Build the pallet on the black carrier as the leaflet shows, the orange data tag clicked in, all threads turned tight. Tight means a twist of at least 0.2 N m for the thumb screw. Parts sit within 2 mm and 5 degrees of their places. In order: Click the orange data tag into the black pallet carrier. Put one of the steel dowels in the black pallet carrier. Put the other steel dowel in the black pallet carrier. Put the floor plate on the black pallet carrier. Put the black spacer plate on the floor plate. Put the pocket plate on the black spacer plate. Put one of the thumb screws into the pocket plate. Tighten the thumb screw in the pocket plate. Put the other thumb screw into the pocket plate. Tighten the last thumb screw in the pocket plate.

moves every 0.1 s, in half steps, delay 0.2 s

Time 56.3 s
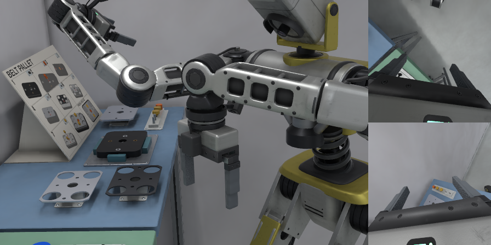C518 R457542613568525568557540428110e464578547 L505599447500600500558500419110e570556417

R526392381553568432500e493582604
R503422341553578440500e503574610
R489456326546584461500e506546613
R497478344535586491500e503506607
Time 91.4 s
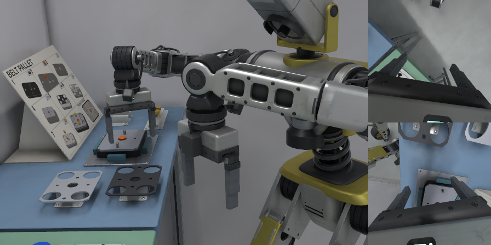C518 R460612552500600500410500457102e472579617 L505599447500600500558500419110e570556417

R512508385500446500500e453482396
R511516392499454501500e466488403
R508524416497472500500e480492426
R505526443e490496451
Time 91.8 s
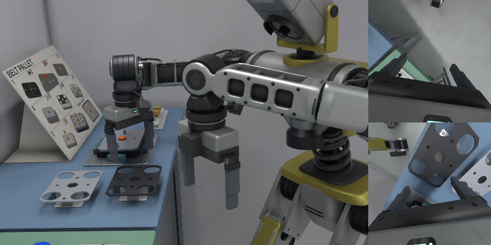C518 R462613527500600501435500424102e461577593 L505599447500600500558500419110e570556417

R504520471499498499500
R501508490
hold
hold
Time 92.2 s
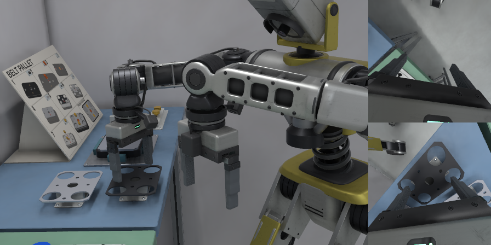C518 R464618516500600500442500418102e459577586 L505599447500600500558500419110e570555417

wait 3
R501500501
hold
hold
R501510501
R501518501
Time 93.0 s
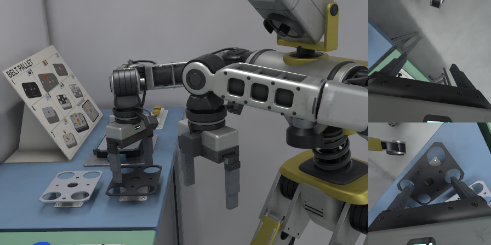C518 R464618516500600500442500418102e460577587 L505599447500600500558500419110e570556417

R501518501501500501500
R500516500
R500514500
R500510500
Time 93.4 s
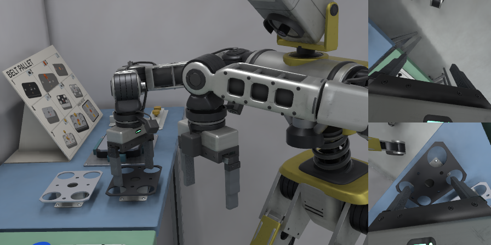C518 R464621516500600500442500419102e460578587 L505599447500600500558500419110e570555417

R500506500
R500502500500500500460
R500500500500500500460
R500500500500500500490
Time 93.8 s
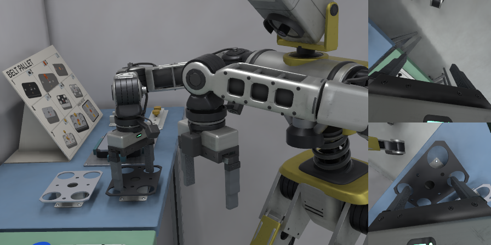C518 R464623516500600500442500418096e460579587 L505599447500600500558500419110e570555417

R500500500500500500490
R500496500500500500490
R500480500
R500462503
R498458514500504500500
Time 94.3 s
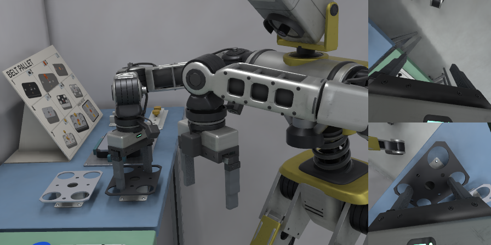C518 R464621516500600500442500418089e460578587 L505599447500600500558500419110e570556417

R494464527500510500500
R491476537500530500500
R490490542499552499500
R490498544500564500500
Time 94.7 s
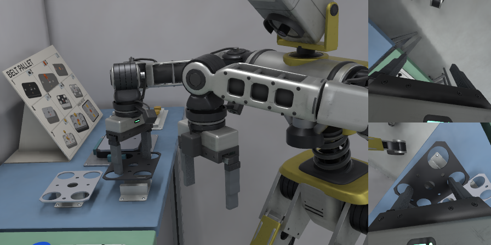C518 R463614520499600500437500422088e460576589 L505599447500600500558500419110e570556417

R490500547500566500500
R489500549500568500500
R489500549500568500500
R490500547500568500500
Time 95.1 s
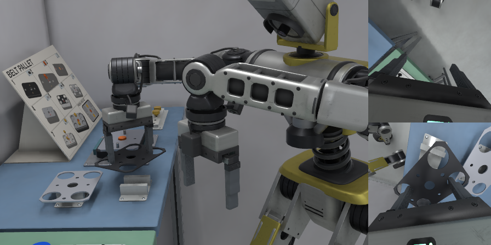C518 R460613532499600500406499466089e464575602 L505599447500600500558500419110e570556417

R489500549500568500500
R489500549500568500500
R489500549500568500500
R489500549500568500500
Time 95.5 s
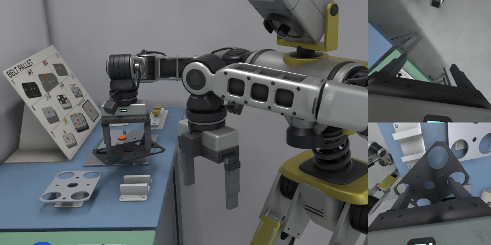C518 R458613541499600500401499510089e467575609 L505599447500600500558500419110e570556417

R489500549500568500500
R489500549500568500500
R489500549500566500500
R490500547500566500500
